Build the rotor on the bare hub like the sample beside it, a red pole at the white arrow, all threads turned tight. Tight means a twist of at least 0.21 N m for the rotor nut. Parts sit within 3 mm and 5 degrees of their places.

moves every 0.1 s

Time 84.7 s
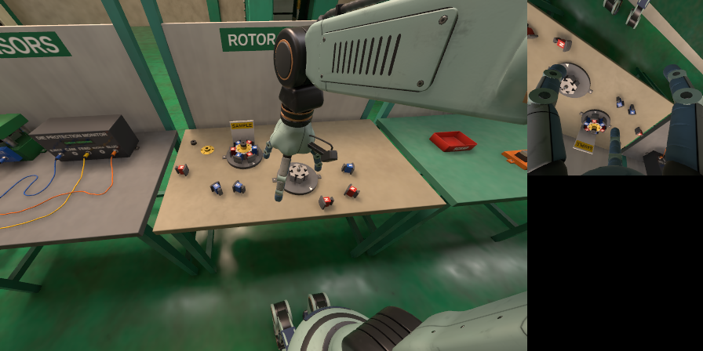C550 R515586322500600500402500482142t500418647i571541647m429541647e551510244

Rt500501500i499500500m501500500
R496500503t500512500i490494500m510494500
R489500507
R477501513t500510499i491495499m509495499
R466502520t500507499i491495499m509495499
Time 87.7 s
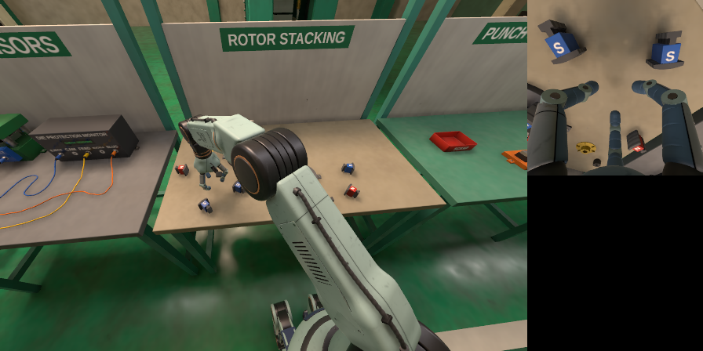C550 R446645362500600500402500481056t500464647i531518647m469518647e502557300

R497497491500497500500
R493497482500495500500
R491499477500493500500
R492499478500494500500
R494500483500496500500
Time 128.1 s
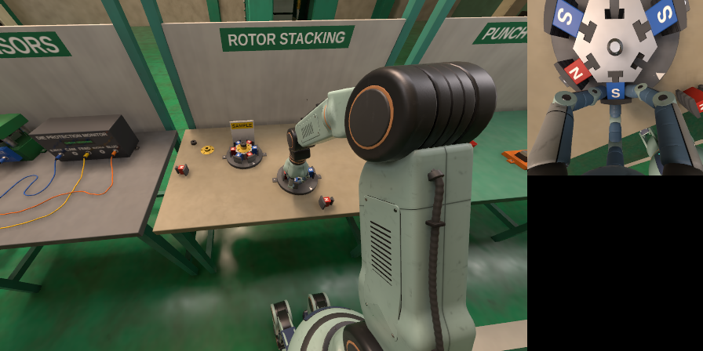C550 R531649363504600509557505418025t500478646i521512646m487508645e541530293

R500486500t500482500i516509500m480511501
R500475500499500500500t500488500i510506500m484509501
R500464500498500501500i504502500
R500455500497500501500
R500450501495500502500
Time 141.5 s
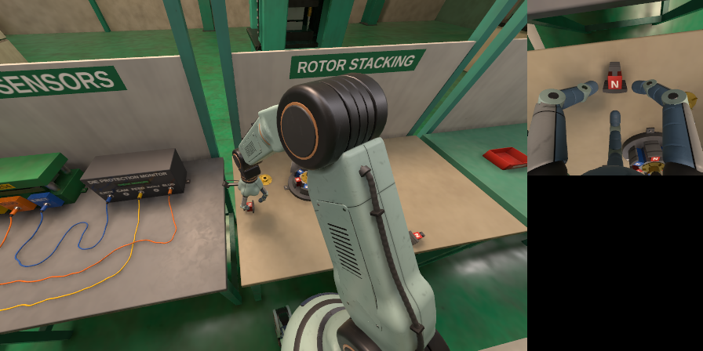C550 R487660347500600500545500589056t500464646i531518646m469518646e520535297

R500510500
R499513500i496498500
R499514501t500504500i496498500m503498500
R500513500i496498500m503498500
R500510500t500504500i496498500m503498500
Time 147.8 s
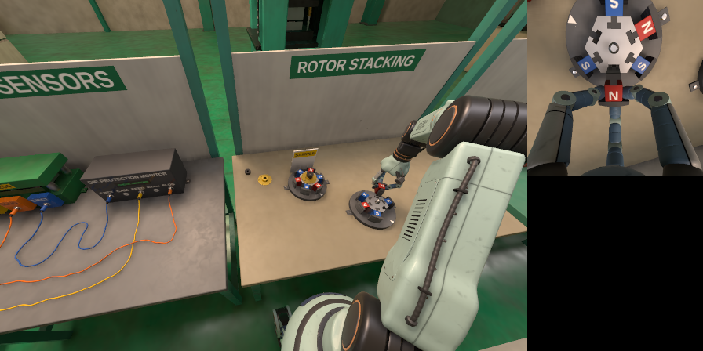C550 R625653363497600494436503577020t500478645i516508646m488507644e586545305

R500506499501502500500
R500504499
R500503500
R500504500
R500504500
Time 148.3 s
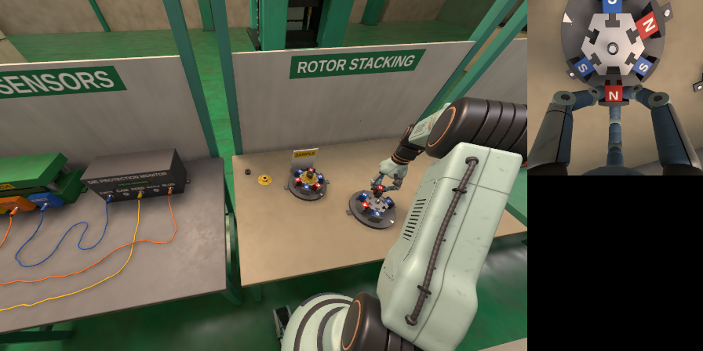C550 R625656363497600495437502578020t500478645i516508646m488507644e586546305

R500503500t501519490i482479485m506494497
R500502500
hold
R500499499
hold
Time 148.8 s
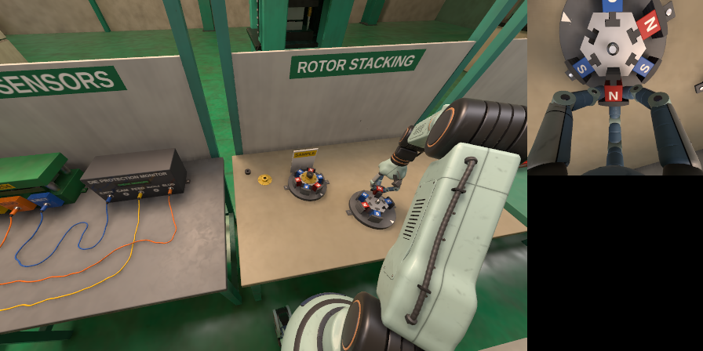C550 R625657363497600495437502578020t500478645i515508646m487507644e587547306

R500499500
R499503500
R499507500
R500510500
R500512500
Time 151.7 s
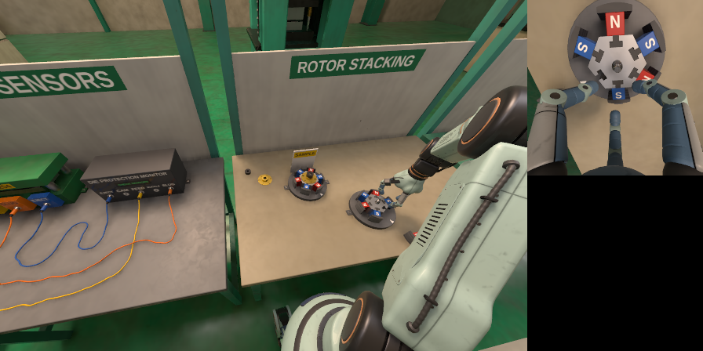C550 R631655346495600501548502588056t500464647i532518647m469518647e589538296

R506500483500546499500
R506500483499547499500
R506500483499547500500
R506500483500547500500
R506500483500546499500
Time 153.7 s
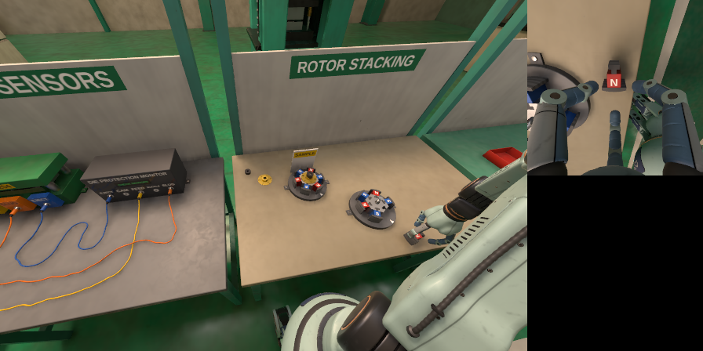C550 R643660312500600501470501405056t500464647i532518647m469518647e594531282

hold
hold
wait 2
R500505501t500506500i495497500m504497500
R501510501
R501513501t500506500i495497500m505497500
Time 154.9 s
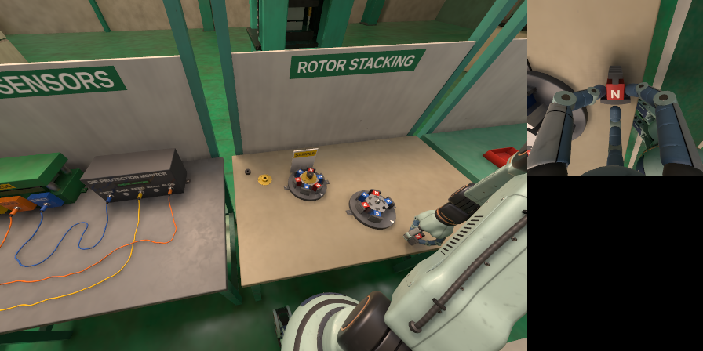C550 R643668312500600500471500404032t500477647i522512647m479513647e599536285

Rt500506500i495497500m504497500
Rt500500499i499499500m505497500
Rt500499499m505497500
Ri499499499m505497500
Rm505497500
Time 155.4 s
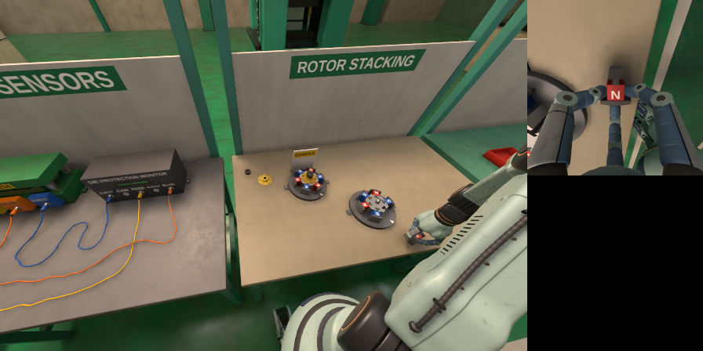C550 R643669313500600500471500404025t500479647i520511647m485508647e599536285

Rm505497500
Rm505497500
Rt500504498i494496497m505498497
Rt500510496i486492493m511494492
Rt500516493i479488488m518490487
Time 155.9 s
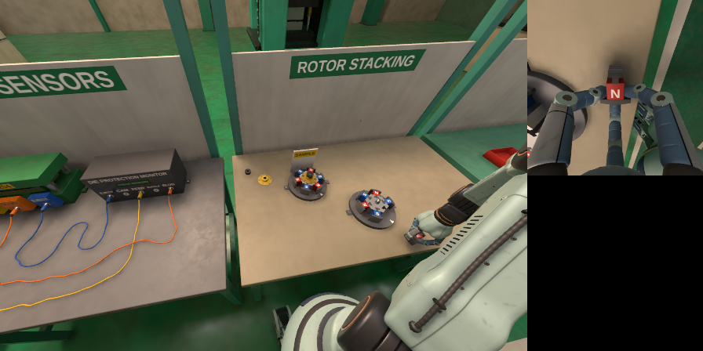C550 R643669312500600500471500404020t500480646i518511646m490506646e599536285

Rt500513494i483489491m515491490
Rm514492491
hold
hold
R500492500
R500483500499498500500
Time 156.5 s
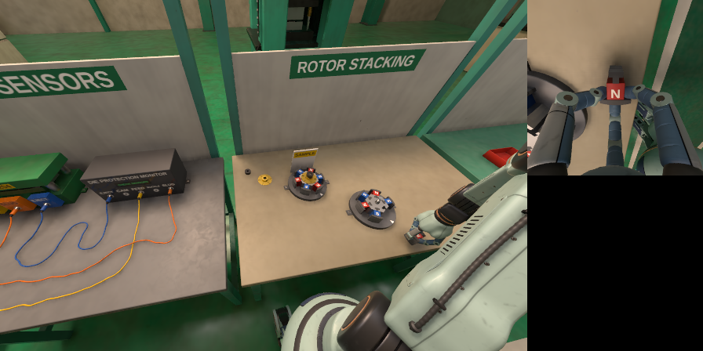C550 R643668312500600500471500404018t500481646i517511646m490506645e598536285

R499476501500487499500
R497472504500474499500
R494475508501464499500t500514493i482487489m516491489
R492481512501458498500t500516492i480485487m518489487
R491486514501455498500t500518491i478484485m520488486
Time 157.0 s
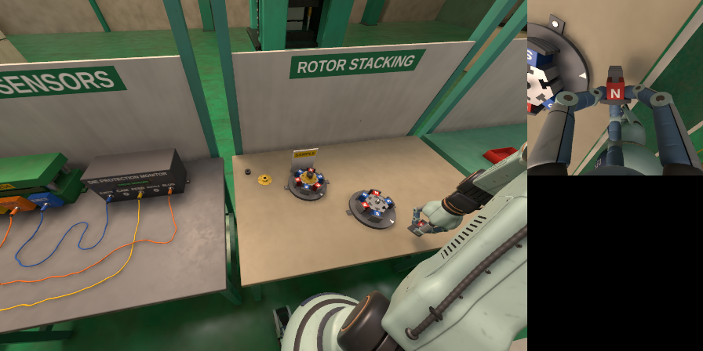C550 R641655316502600502522501403018t500481646i518510646m491505645e591529281

R490489515502454499500
R490492516502454500500i477485486m519489487
R490494516502453500500
R490496517503454500500
R489497518503454500500
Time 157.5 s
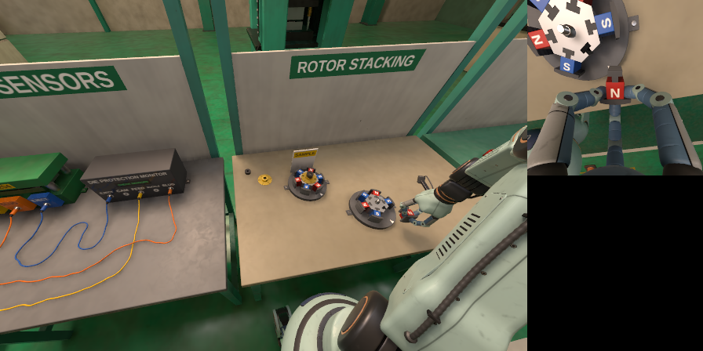C550 R635651325499600507589504455017t500481646i517510646m491505645e587528282

R488498519502457500500
R488499519502461501500
R491500516501471501500
R493501511501482501500
R497502505501492501500i478484486m518489488
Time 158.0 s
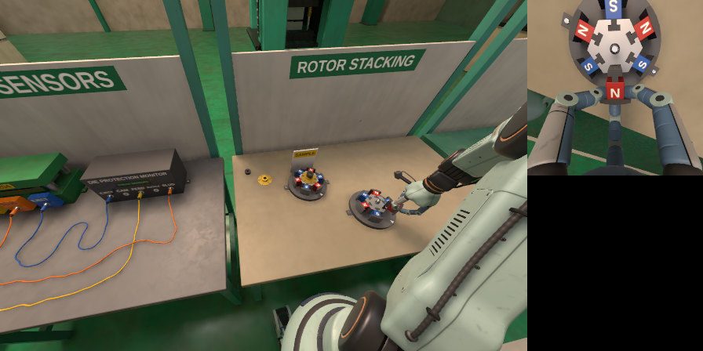C550 R630651334494600508599505516017t500481646i517510646m491505645e586530286

R499502501
R500501500500500500500
hold
hold
hold
hold
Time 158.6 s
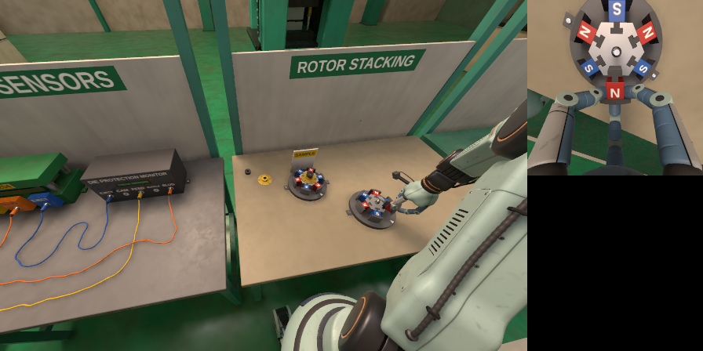C550 R630652334493599508598505518018t500481646i517510646m491505645e587530287

R502503498500501500500
R504506496
R504506497500501500500
R502504499
R500503500
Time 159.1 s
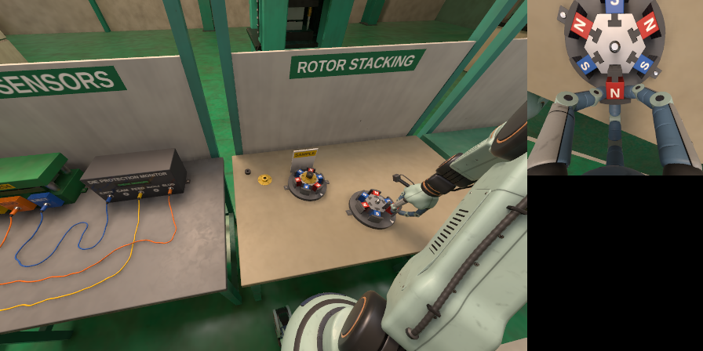C550 R631655333494600507599505516018t500481646i518510646m491505645e588531288

R499503500
R499504500t501519490i478483485
R500504500
hold
hold
hold
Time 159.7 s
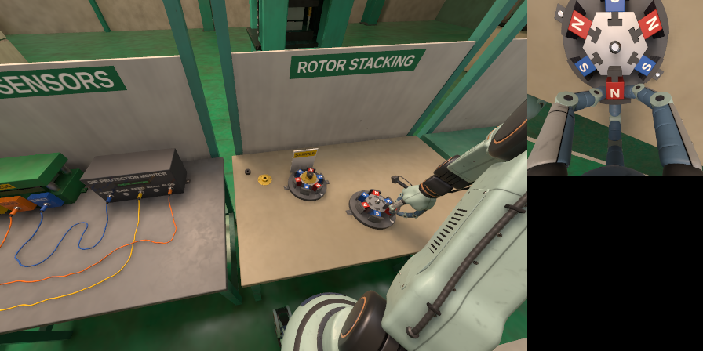C550 R631657333494600507599505516017t500481646i518510646m491505645e589532288

R500503500
R500507500t501519490m517489489
R500510500
R500512500
R499512500
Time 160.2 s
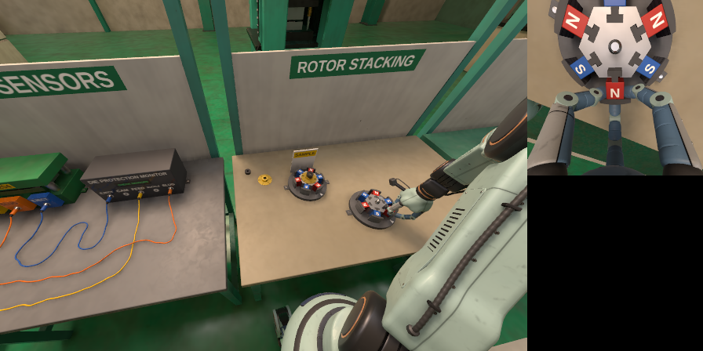C550 R631661333494600507599505516017t500481646i518510646m491505645e591535290

R499511501
R500508501
R500505500
R500502500500500500500
hold
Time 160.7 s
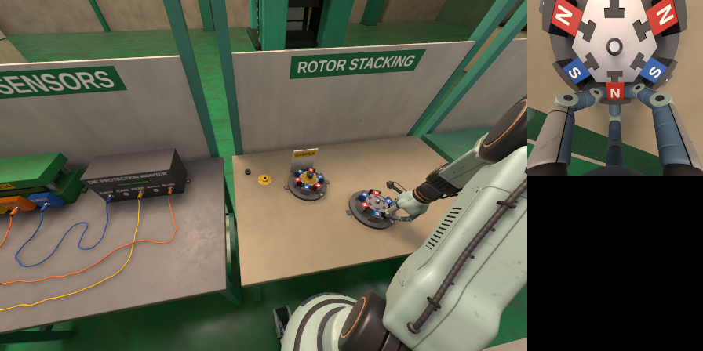C550 R631665333494600507599505516017t500481646i518510646m491505645e592537292

hold
Rt500510496i488491494m509495496
Rt500499500i499500500m501500500
R499500500t500498500i502501500m498501500
R499499500t500496500i503502500m497502500
R500492500t500490500i509505500m485508500
R499482500t500482500i516509499m477513500
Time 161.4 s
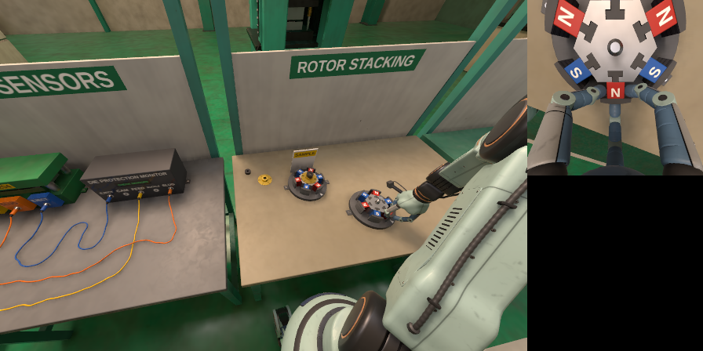C550 R631664333494600507599505516029t500475646i522513647m486508646e591536291

R493470503500498500500t500489501i511506500m483510501
R484463507499496500500t500495500i505503500
R468467514499494500500
R455476520499492499500
R448486523499490499500
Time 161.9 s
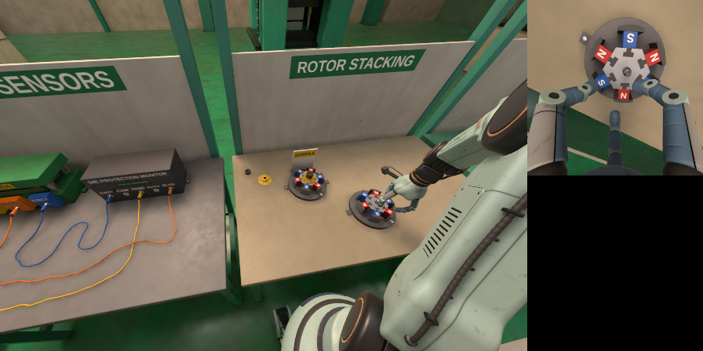C550 R618648339494600506597504525057t500464646i532518646m469518647e579527287

R446492524499489500500
R446496524500489500500
R446499523500488500500
R445500523500487500500
R446500524499486500500
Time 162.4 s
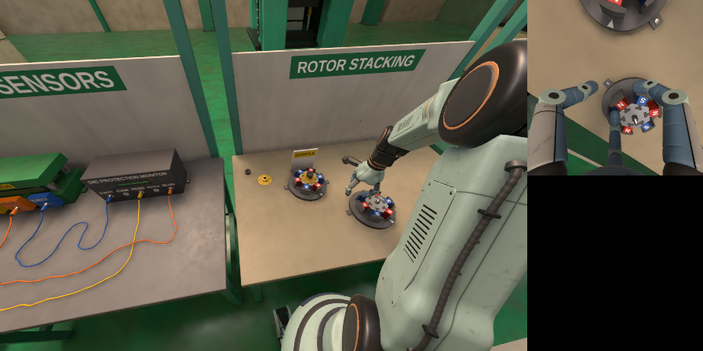C550 R588645352495600503589503545057t500464646i532518646m469518647e565525290

R447500524499486500500
R446500524500486500500
R446500523500486499500
R445500524500486499500
R447501524500486500500
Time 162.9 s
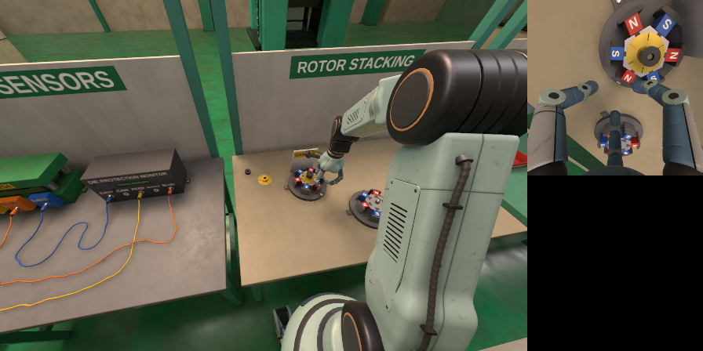C550 R558645365497600501574502568057t500464646i532518646m469518647e553528297

R447501523500486500500
R448502523501487500500
R446503523501487500500
R446506523500487499500
R447509523500488499500
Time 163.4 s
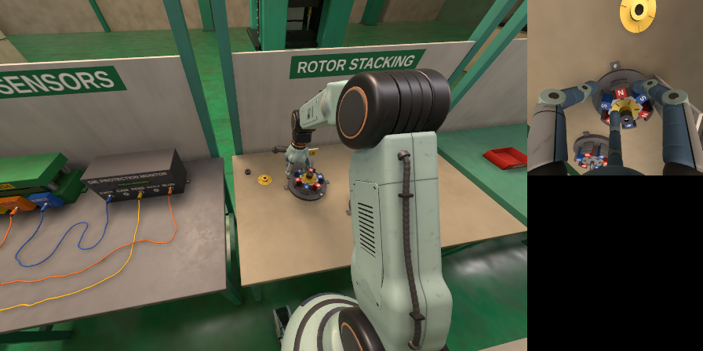C550 R529647377498600500554501584057t500464646i532518646m469518647e541537306

R448512523500489500500
R449516522501490500500
R455524520501491500500
R464530516501492500500
R477529510501495500500
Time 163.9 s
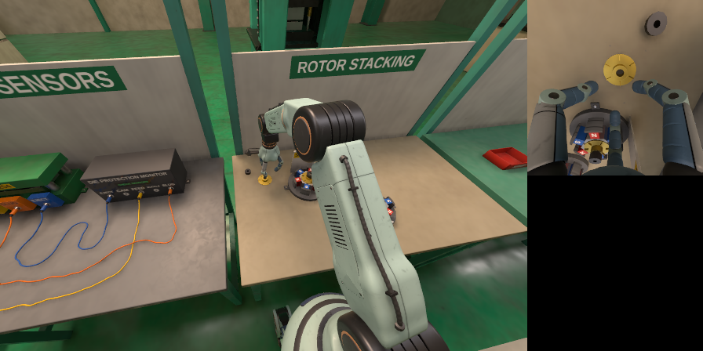C550 R503658388500600500538500593057t500464646i532518646m469518647e528553316

R489523505501497500500
R497514502
R500506500
hold
hold
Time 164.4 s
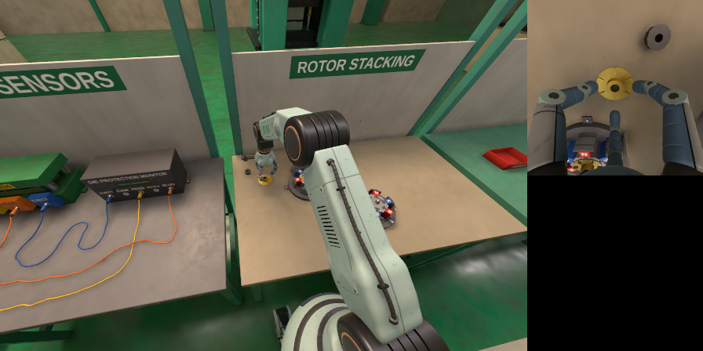C550 R500665390500600500535500594057t500464646i532518646m469518647e525558319

hold
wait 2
R500501500500490500500
R501501500500481500500
R501502500500478500500
R500501500500480500500
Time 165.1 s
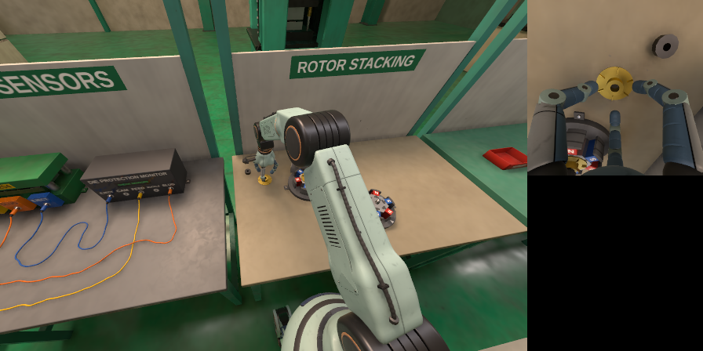C550 R500665390500600500513500599057t500464646i532518646m469518647e525558319

R500501500499488500500
hold
hold
hold
R500503500500493500500t500504500i496498500m505497500
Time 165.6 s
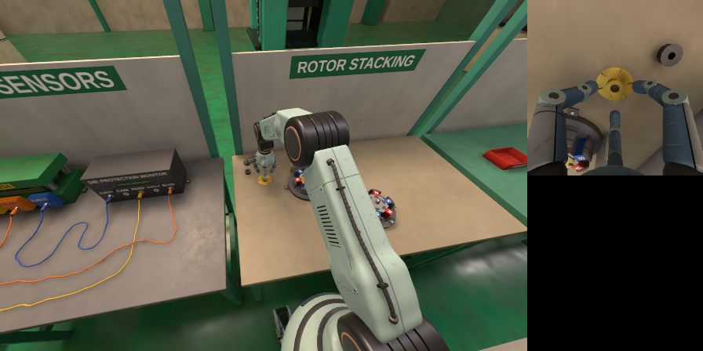C550 R500665390500600500503500600057t500464646i532518646m469518647e525559319

R500508500500488500500
R500512500500489500500t500504500i496498500m505497500
R501514500500492500500t500504500i496498500m505497500
R501513500t500504500i496498500m505497500
R500511500t500504500i496497500m505497500
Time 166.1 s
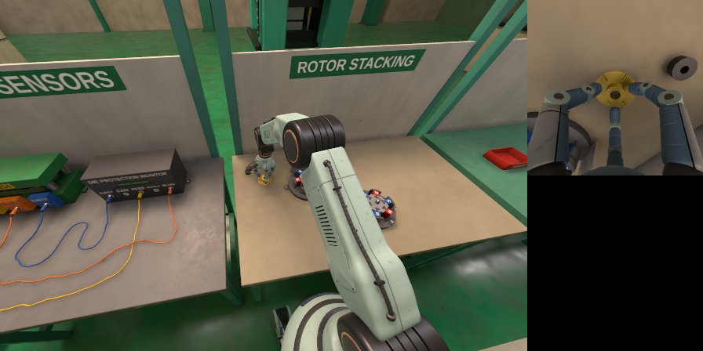C550 R501671390500600499486501599042t500470646i526515646m476514647e525562321

R500507500t500504500i496497500m505497500
R500505500t500504500i496497500m505497500
Rt500504500i496498500m505497499
Rt500504500i496498500m501500499
Rt500504500i496498500m499501500
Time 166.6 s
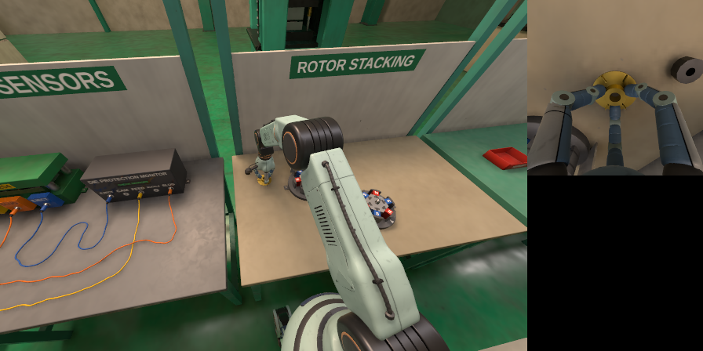C550 R501674390500600500486500599030t500476646i521512647m482510646e525563321

Rt500499500i499500500m501500500
Rt500503499i495496498m506497498
Rt500508497i491493495m512493495
Rt500510496i489493494m512493494
Rm511494495
hold
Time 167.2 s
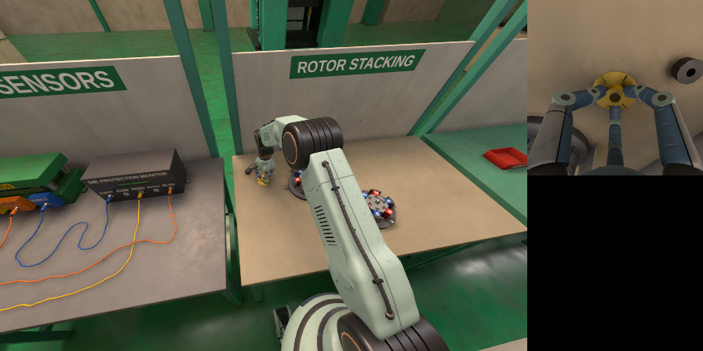C550 R501674390500600499486501599027t500477646i519511646m483510646e525563321

Ri489493495
R500499500
R500492500t500509496i489492494m511493494
R501482500
R507468497501498500500t500510496i488492494
R516458494500497500500
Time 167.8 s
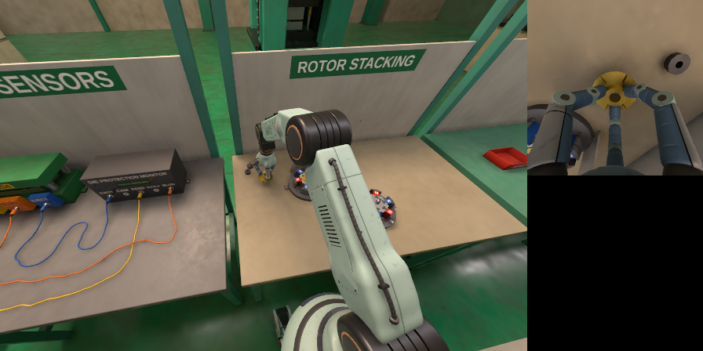C550 R503664389500600500485500599027t500477646i519511646m483509646e526558319

R532459489500496500500
R545467484500494500500
R553475482499493500500
R556482480499493500500
R557488480499493499500
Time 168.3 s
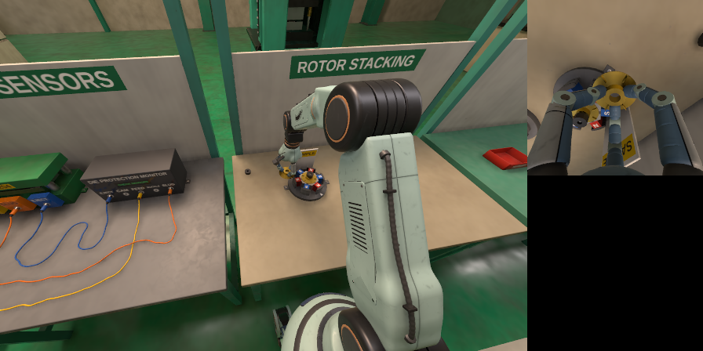C550 R529649380499600500473499596027t500477646i519511646m483509646e539540309

R557492480499492499500
R558494479499491499500i489491494
R559496479500491500500
R558498480500492500500
R559499480499492499500
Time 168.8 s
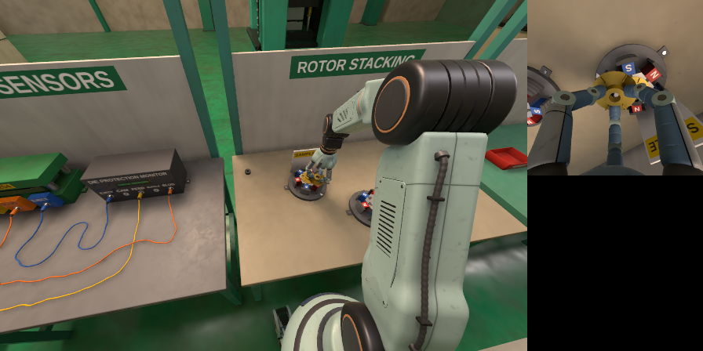C550 R561647368499600500458500591027t500477646i519510646m484509646e553531301

R558499480499491499500
R558499479500491499500
R558499479500492499500
R558500479499492499500
R559500480499493499500
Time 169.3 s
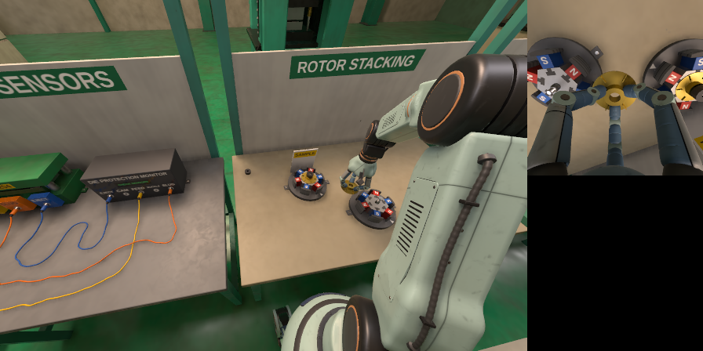C550 R593647357499600499444500583027t500477646i519510646m484509646e566529296

R558500480499494499500
R555500481500494500500
R549502483500495500500
R536506487500497499500
R522509492
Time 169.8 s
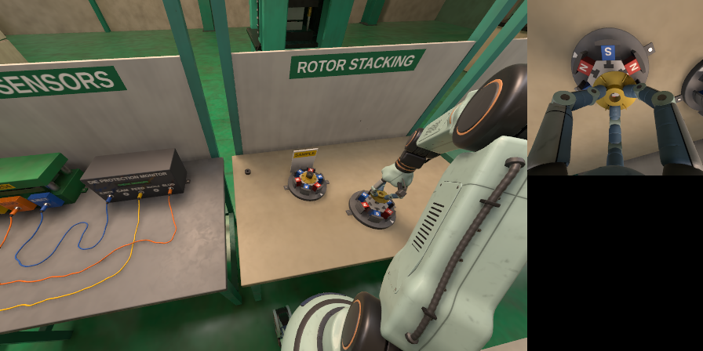C550 R618649348499600500437500578027t500477646i519510646m484509646e578531293

R509508497
R502505500
hold
Ri489491494m510493495
hold
hold
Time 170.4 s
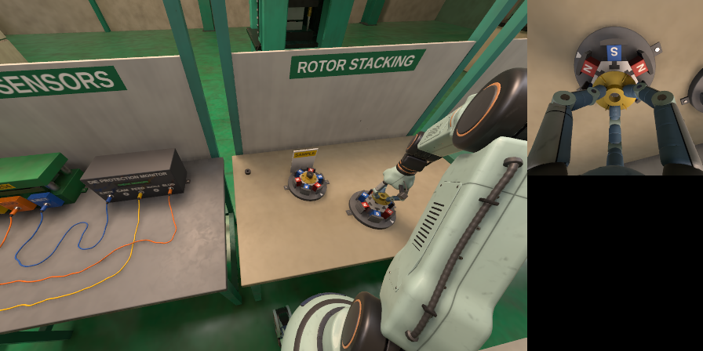C550 R620650348500600500437500578027t500477646i520510646m484509646e580532294

hold
R500503499500502499500
R500507498500504499500
R500509499
R500509500t501511495m509493496
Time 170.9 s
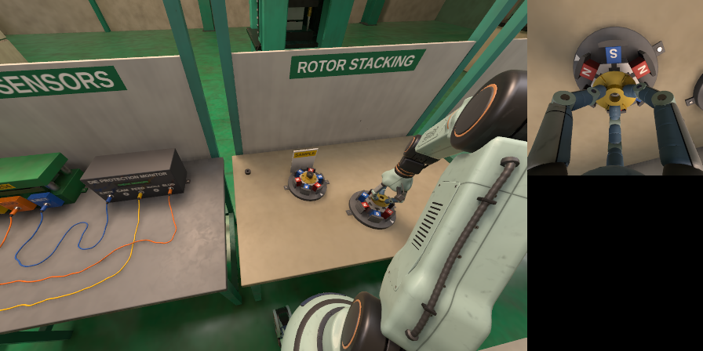C550 R620653347501600499440501580027t500477646i520510646m484509646e581533295

R500509500
R500508500
R500507501
R500506501
R500506500
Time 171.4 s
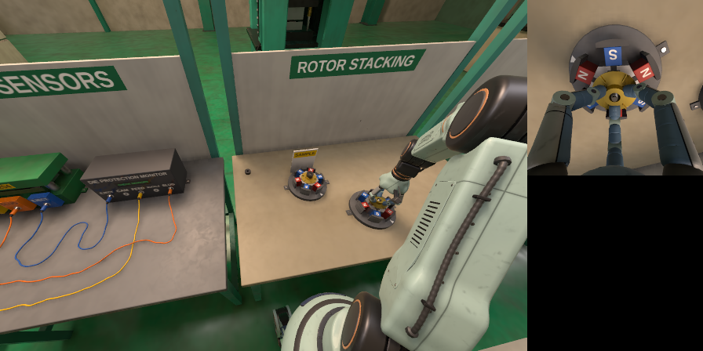C550 R620658348501600499440501580027t500477646i520510646m483509646e582535297

R500505500
R500505500
R500504500
hold
R499501500
hold
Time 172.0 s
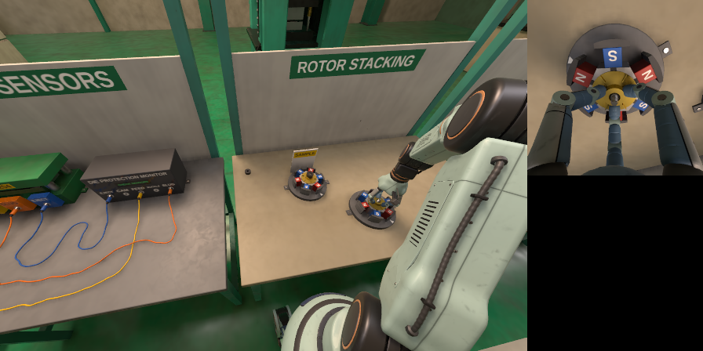C550 R620660348501600500440501580027t500477646i520510646m483508646e582536298

R500501500
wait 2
Rt500506498i494496498m504497498
R500500500t500501500i499500500m501500500
Rt500498500i502501500m498501500
R500498500t500496500i504502500m497502500
R500491500t500489500i509505500m487507500
R498481500t500488500i510507500m486508500
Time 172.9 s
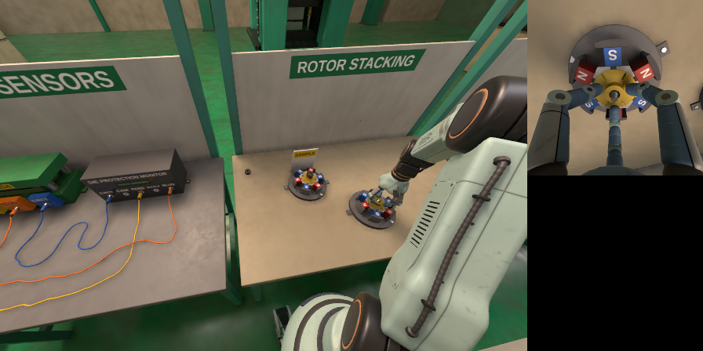C550 R620657347501600500440501580043t500468646i526514646m476513646e582535297

R491470503500499500500t500493500m490507500
R480463508500497500500
R464470514500495500500
R450482519500494500500
R442491522500493500500
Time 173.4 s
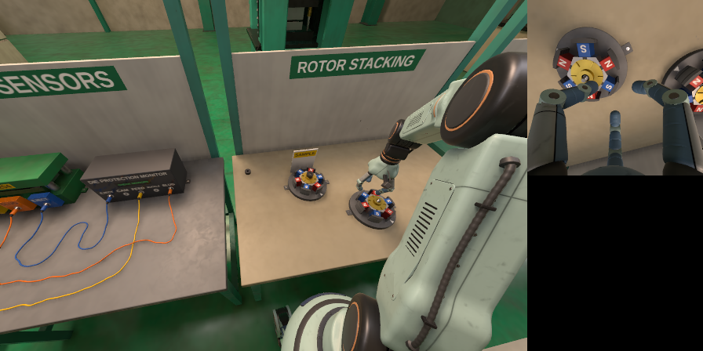C550 R602643354501600500434501575057t500464646i531518646m469518646e571528292

R440496523500492501500
R441499522500492501500
R443500522500491501500
R442500522500490501500
R442500523500490501500
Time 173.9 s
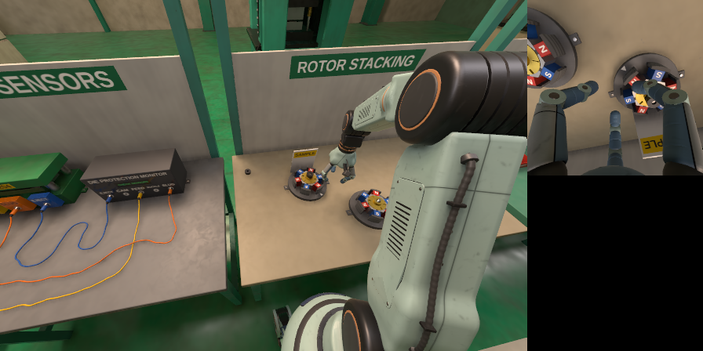C550 R569642367501600500422501563057t500464646i532518646m469518646e558528296

R442501522500490501500
R443501522500490501500
R443500522500490501500
R442501522500490501500
R441501523501489501500
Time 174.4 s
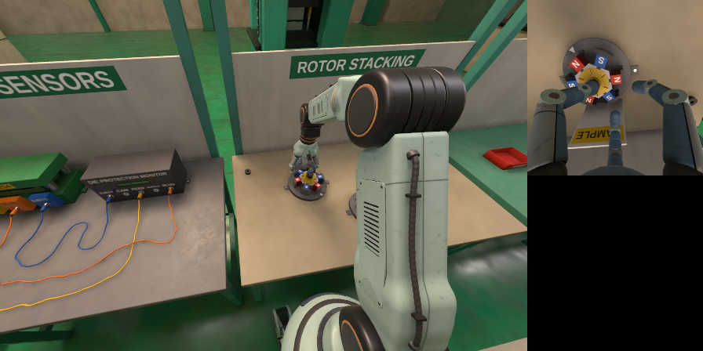C550 R537642379501600499411501546057t500464646i532518646m469518646e545534304

R443502522501490501500
R444503521500490501500
R442505522500490501500
R442508523501491500500
R443511522501491500500
